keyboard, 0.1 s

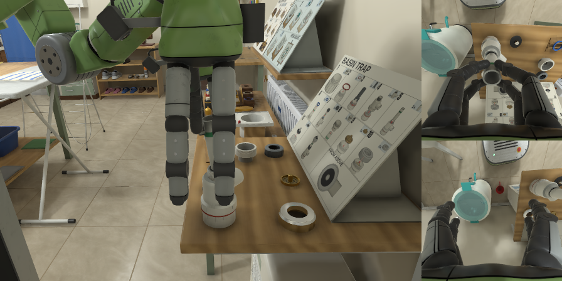R -8 129 277, 0 100 0, 5 0 100, 126, tips 18 -74 147, 18 74 147, -18 74 147, -18 -74 147. L -5 187 502, 15 99 2, 1 -2 100, 6, tips 19 11 145, 18 -11 145, -18 -11 145, -18 11 145. Base. Camera 394, -1 40 92, 100 3 0

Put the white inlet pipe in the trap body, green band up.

L> a2 f1 s1 x6 thumb -1 1 1 index 0 -1 1 middle 0 -1 2 ring 0 1 1
